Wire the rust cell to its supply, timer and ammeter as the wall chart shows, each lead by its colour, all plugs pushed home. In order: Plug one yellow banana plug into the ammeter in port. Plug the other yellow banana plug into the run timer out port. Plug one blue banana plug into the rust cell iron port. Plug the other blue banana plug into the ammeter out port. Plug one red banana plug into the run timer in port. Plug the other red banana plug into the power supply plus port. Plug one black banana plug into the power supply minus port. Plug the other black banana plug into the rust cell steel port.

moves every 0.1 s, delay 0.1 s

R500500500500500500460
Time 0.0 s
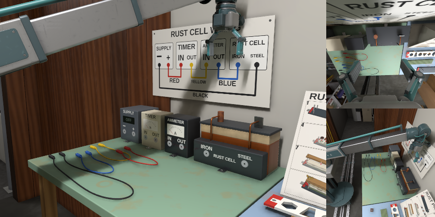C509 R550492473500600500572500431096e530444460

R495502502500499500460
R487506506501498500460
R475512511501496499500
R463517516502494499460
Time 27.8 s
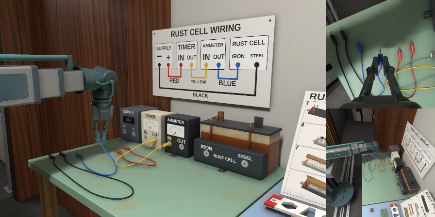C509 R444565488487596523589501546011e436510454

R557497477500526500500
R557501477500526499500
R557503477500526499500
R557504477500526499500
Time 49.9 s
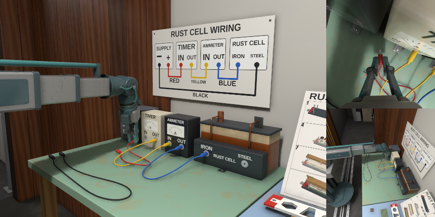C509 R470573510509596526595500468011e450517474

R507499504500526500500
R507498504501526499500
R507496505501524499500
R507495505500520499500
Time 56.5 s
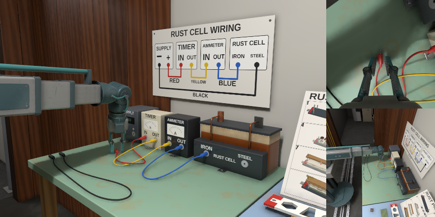C509 R455579498491597524594500534024e445522464

hold
hold
R500500500500500500476
hold
hold
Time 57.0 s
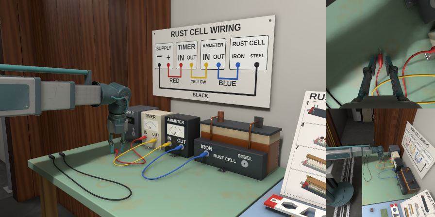C509 R455580498491597524594500534024e445523464

hold
hold
hold
hold
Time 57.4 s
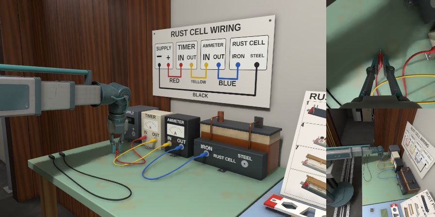C509 R455580498491597524594500534011e445523464

hold
R500493503500504500500
R501486505500509500500
R501481508500515500500
R501480510500520500500
R501481513501524500500
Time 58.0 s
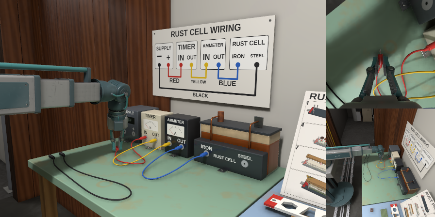C509 R455576500493597525596500527011e444520465

R501482515501525500500
R500485518501526500500
R500489520501526500500
R500493523501526500500
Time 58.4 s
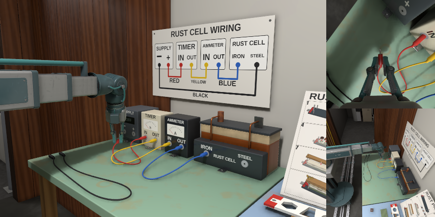C509 R455571504500596527600500501011e441515468

R500496523501525500500
R500499524501525500500
R500500524501525500500
R501502524501526499500
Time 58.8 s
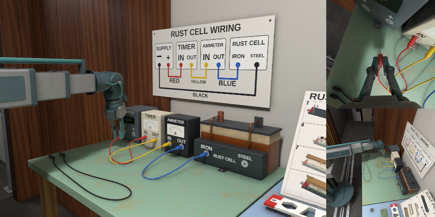C509 R455569511507596526596500473011e438514475

R502503524501526499500
R504504523500526499500
R507504522500525500500
R509505521500520500500
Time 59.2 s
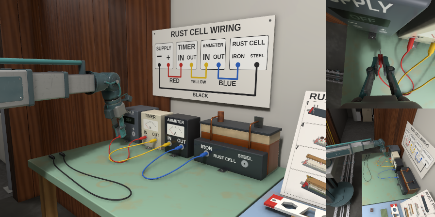C509 R456570519515596524585500447011e435515483

R511505518501515500500
R509504513
hold
R502501503500502500500
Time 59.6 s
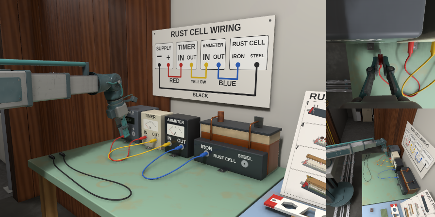C509 R459571525519596521573500432011e436516491

hold
R500500500
hold
hold
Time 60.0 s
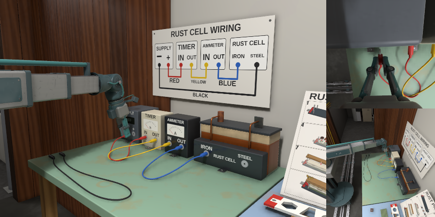C509 R459571525520596521572500431011e437516492

R502500502
R504500505
R507500507
R508500509
R509500509
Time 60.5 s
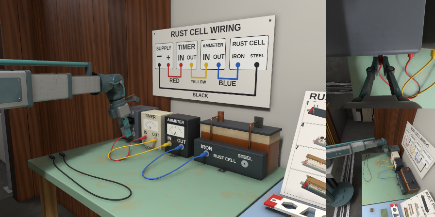C509 R461571527520596521572500431011e438516493

R509500510
R510499510
R510500511
R509500510
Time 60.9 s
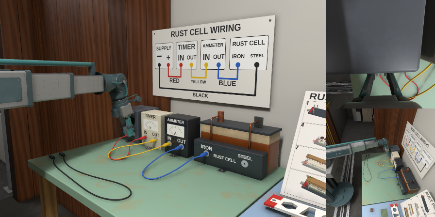C509 R463571529519596520572500431011e440516496

R507500508
R502500502
R499500499
R498500498
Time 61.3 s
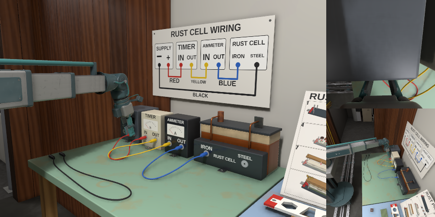C509 R464571530519596520572500431011e441516497

hold
hold
R498500498500500500513
hold
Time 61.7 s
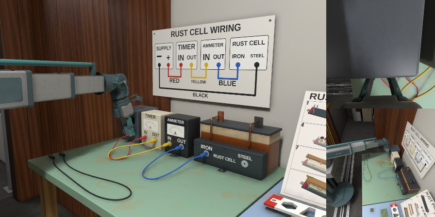C509 R464571530520596521572500431011e440516496

hold
hold
hold
hold
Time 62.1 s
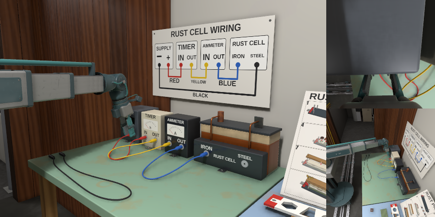C509 R463571529520596521572500431024e440516495

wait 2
R497493496
R491485492500498500500
R480479484500493501500
R470479477501486502500
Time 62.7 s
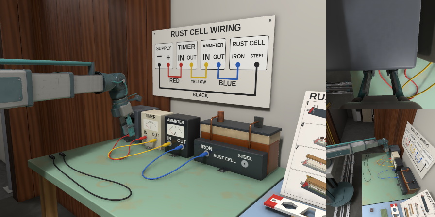C509 R462570528520596521572500431024e439515494

R460484472501480503500
R454490469501477503500
R451495468501476504500
R450499468501476504500
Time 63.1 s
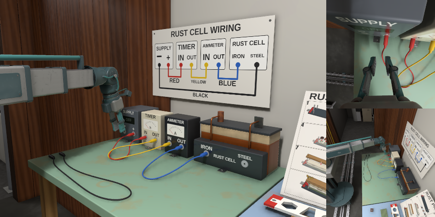C509 R451564521513596525583502445024e432510484

R450501468500475504500
R449502468500475504500
R449502467499475504500
R449503467499476504500
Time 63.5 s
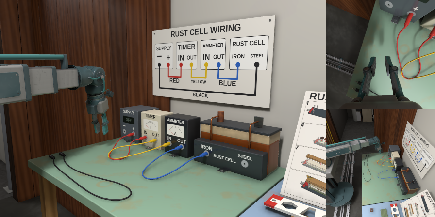C509 R435564511503596527595506469024e423510473

R449504467498476504500
R450506468498476504500
R451509468498476503500
R454511470498477503500
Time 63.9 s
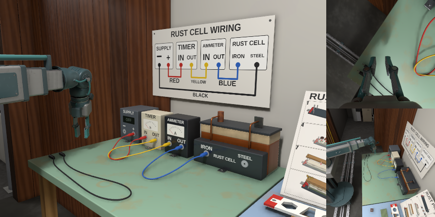C509 R419565500492596525599510495024e413511463

R461512474498480503500
R470512480498484502500
R481509488
R490505494499495501500
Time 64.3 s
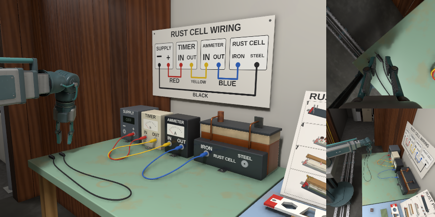C509 R406569492484597520598513518024e406513457

hold
R499500499
hold
hold
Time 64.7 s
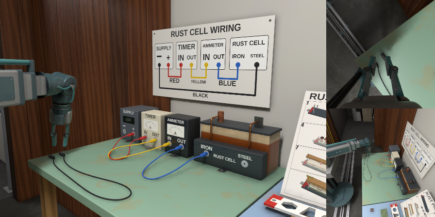C509 R403570490482597519597514522024e404514456

R501503500501492498500
R502506500503484497500
R503509500504478496500
R503509499504476496500
R503510499504475496500
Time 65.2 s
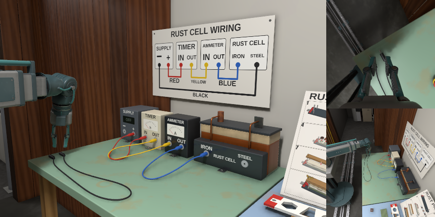C509 R404571490482597519593511535024e405516456

R503510499505475495500
R503510500505475495500
R503510500505476495500
R502513500503483497500
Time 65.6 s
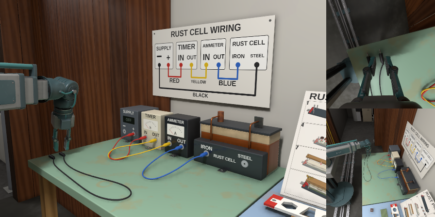C509 R405575490482597519581504559024e406518456

R501516500
R501513500
R500508500
hold
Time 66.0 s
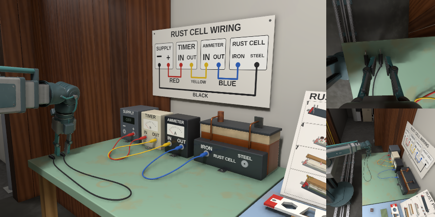C509 R405579490482597518571500570024e406522456

hold
hold
hold
R500500500500499500476
hold
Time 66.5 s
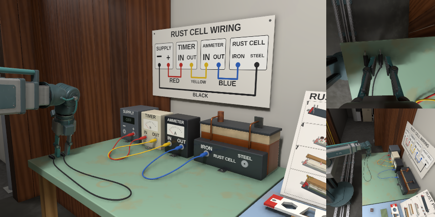C509 R405580490482597518571500570024e406522456

hold
R500500500500500500500
hold
hold
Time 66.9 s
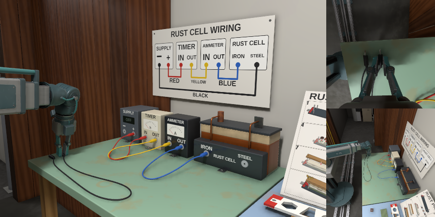C509 R405580490481597518570500571011e406522456

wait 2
R502492502500503500500
R505484505500507500500
R509477509500514500500
R512475513500519500500
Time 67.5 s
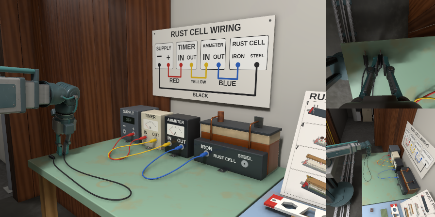C509 R406578490482597519572500569011e406521457

R515477517500523500500
R518481521501524500500
R520485523501525500500
R522489524501525500500
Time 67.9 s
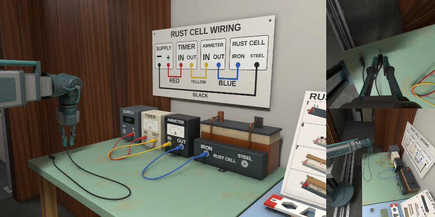C509 R410570495487597522586500551011e408515459

R522492525501525500500
R523494526501524500500
R523497526500524500500
R523498526500525500500
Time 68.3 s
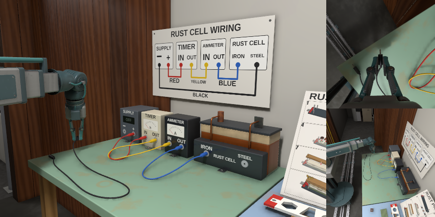C509 R417567503493596526597500526011e411512465

R523500526501525500500
R523500526501525500500
R523501526501525500500
R523502525500525500500
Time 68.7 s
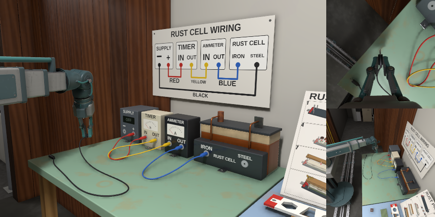C509 R424567511500596527600500499011e415512473

R523503525500525500500
R523503525500524499500
R523503526501524499500
R523503526501524499500
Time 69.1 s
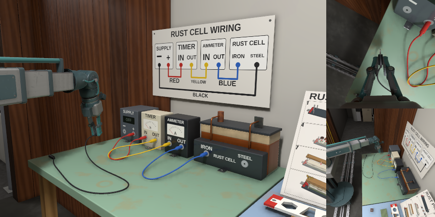C509 R432568519507596526596500472011e418513481

R523503525501525500500
R523503525501525500500
R523504525500524500500
R523505525500522499500
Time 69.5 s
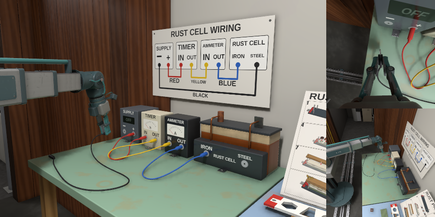C509 R439569527515596524585500447011e421514490

R521506523500516499500
R519507520
R513505514
hold
